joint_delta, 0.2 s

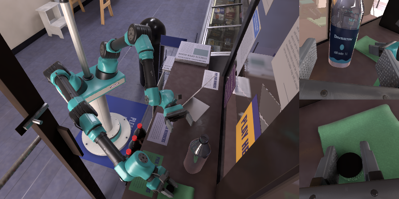R joints 4 78 28 -149 -18 -58, 1025 -161 957, 85 28 -45, 31 -95 0, 34. L joints -15 51 84 -9 -38 -13, 876 46 1083, 93 -37 0, -37 -93 -1, 94. Camera 1132 -396 1801, -49 46 -74, 67 74 1

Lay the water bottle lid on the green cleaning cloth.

R500500505508504492518 L500493511501497500500
